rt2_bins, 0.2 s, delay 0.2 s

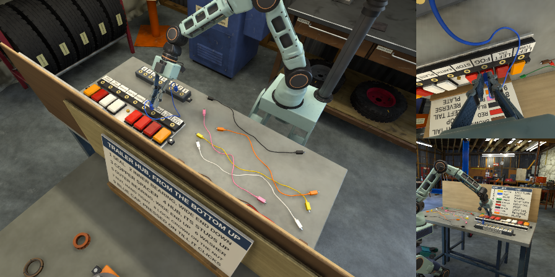R 453 -446 85, 63 -2 -77, 2 100 0, 11. Base. Camera 941 139 836, -50 -31 -81, -56 83 3

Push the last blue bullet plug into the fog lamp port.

0 128 128 125 128 128 128 255 128 128 128
